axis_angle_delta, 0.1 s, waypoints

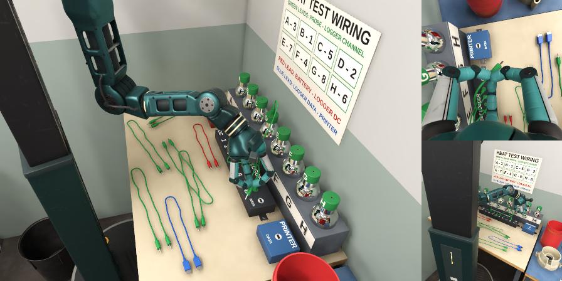R 310 -345 182, -2 -40 -92, -60 74 -31, 1, tips 0 -10 137, 5 3 134, -9 5 137. Base. Camera -55 -745 797, 39 65 -65, 86 -51 1

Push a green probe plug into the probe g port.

position: 4.0 -1.2 4.0; rotation: 0.05 -0.85 -0.53 20.1; gripper: 0.4; thumb: 0.0 1.6 -1.2; index: -1.5 -0.9 -1.4; middle: 2.1 -1.2 -1.9
base: 0.0 0.0 0.0
